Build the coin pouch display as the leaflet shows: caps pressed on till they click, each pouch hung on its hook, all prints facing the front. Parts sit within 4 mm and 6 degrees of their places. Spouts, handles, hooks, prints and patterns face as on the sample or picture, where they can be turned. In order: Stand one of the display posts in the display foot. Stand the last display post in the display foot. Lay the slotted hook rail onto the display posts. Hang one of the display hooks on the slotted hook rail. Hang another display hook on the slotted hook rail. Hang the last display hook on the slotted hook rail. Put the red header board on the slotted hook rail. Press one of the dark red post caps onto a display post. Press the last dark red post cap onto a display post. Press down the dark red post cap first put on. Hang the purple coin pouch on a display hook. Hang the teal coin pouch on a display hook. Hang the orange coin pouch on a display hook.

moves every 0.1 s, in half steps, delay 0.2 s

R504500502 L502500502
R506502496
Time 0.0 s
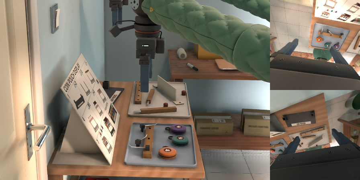C519 R483593694500600500510500599110e588553768 L509600534500600500510500599110e592564438

R509506487
R518514471500498496500
R527524454501494490500
R538538436503492486500
R546550421503490480500
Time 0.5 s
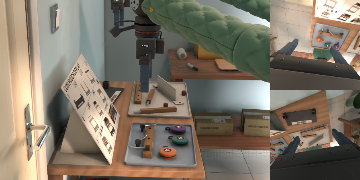C519 R486596689503600501509499600110e586553766 L509600534500600500510500599110e592564438

R549558415503490478500e441526445
R551562415503488476460e439526439
R549560417503488478460e441530439
R551564417501488476460e436540435
R551566417501488476460e436542431
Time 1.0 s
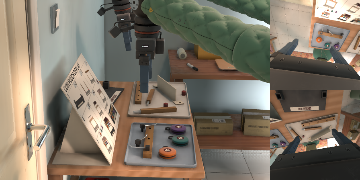C519 R498610668521598505499495600104e576557757 L509600533500600500510500599110e592564438

R550566419501488476460
R547568417501490476466
R546566421499490478500
R546570423499490478500
R546572425499490476500e448564425
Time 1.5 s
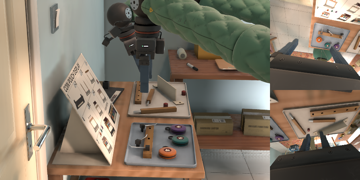C519 R510627646541591509488496599032e564566743 L509600533500600500510500599110e592564438

R542570432499492478500e452560425
R535562444499492482500
R524550463499494488500
R515536479
R508522492500500498500
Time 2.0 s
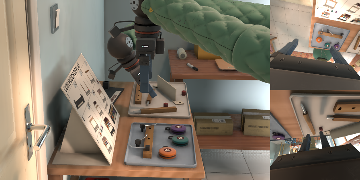C519 R519644630555582512479499598032e555577730 L509600533500600500510500599110e592564438

R504508498
R502502500
hold
hold
hold
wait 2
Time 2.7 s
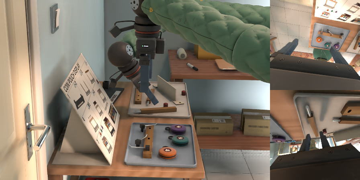C519 R520647628556582512479500598032e555579729 L509600533500600500510500599110e592564438

R504498504
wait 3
R500508500
R500516500
R502528502
R502536502498500500500
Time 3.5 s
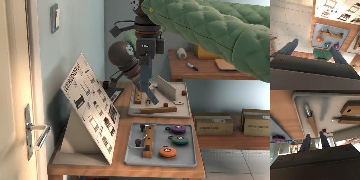C519 R520648629556582512479500598032e555580729 L509600533500600500510500599110e592564438

R502534502e491532482
R500524500e489522477
L504498502
R502504500
hold
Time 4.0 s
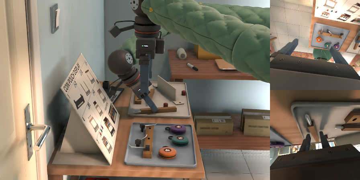C519 R519655629556582512479500598032e554583729 L509600534500600500510500599110e592564438

R502500502500500500468
hold
hold
hold
hold
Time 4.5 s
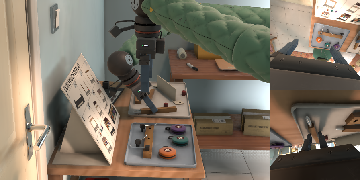C519 R519655629556582512479500598015e554583729 L509600534500600500510500599110e592564438

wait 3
R502488502
R502478502500500502500
R496466502500502508500
R488462503503502516500
R478460505504504528500
R470464508504506534500
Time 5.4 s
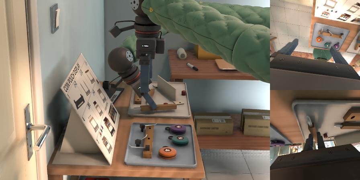C519 R519650629553584511480499598014e555579730 L509600534500600500510500599110e592564438

R462466508504506538500
R457468510504506540500e502464494
R456470508504506540500
R455472511502508540500
R453472511502508540500
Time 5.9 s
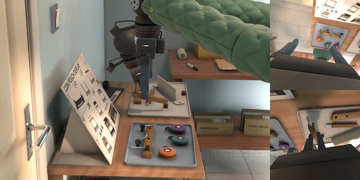C519 R509642631526596514487490599014e558566733 L509600534500600500510500599110e592564438

R453474511502506538500
R453474511502506540500
R451476511500506540500
R451476511500508540500
R449476511498508540500
